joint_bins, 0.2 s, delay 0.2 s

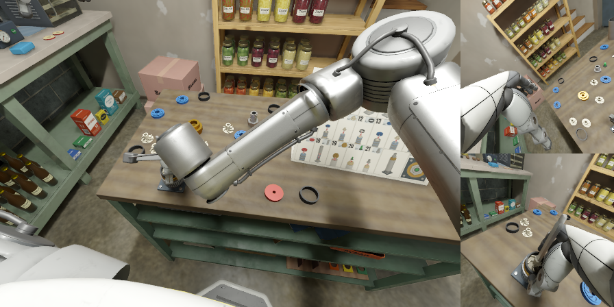R joints 103 8 -99 118 40 -65 133, 390 282 64, -12 27 -95, 92 40 0, 37, tips 13 14 127, 16 89 129, 7 47 78, -11 44 70. L joints 8 107 33 116 103 -86 37, 474 466 413, 0 0 -100, -100 0 0, 104, tips 9 10 133, 25 -112 135, 6 -113 135, -11 -113 131. Torso joints 675. Base. Camera 129 26 510, 62 18 -76, 28 -96 0

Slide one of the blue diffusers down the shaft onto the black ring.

141 136 140 132 146 129 122 94 128 128 128 128 128 128 128 128 128 128 128 129 128 129 128 127 129 128 127 255 128 128 128 128 128 128 128 128 128 128 128 128 127 128 128 128
